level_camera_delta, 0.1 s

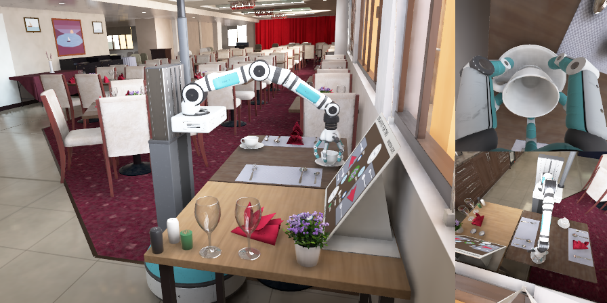R 503 610 1787, 0 100 1, -61 -1 79, 101, tips 0 -59 147, 56 -18 147, 34 47 147, -35 48 147, -56 -18 147. Base. Camera 659, -1 30 95, 100 4 0

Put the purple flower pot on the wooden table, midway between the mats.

R500490499500500500502t500498500i502499500m500501500r499501500l498499500
